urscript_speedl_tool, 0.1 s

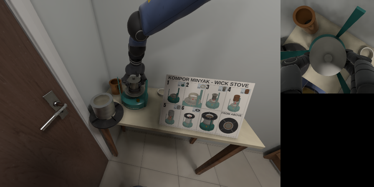R -43 375 546, -11 95 30, 95 1 32, 58, tips 0 -41 177, 15 39 178, -15 39 178. Base. Head 8 40. Camera 535, 0 65 76, 100 0 0

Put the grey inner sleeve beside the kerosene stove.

speedl(in_tool([0.000, 0.000, 0.000, 0.00, 0.00, 0.00]), a=5)
rq_move(177)
set_thumb([0.000, 0.093, -0.019])
set_index([0.000, -0.084, -0.009])
set_middle([0.000, -0.080, -0.009])
set_base([0.000, 0.000, 0.00])
set_head([0.00, 0.00])
